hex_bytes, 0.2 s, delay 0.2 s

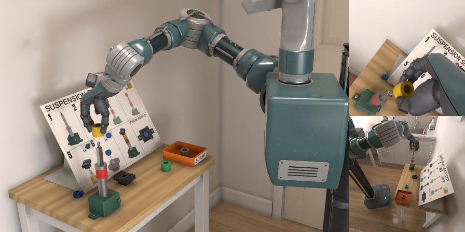R -223 451 1107, 0 100 1, -82 -1 57, 24, tips 15 26 124, 24 64 126, 6 66 125, -10 42 57, -22 41 51. Base. Camera 1469, -1 36 93, 100 3 0

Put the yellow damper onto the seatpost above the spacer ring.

8007FB7FD800800800E5A800800800800800800800800800800800800800800800800800800
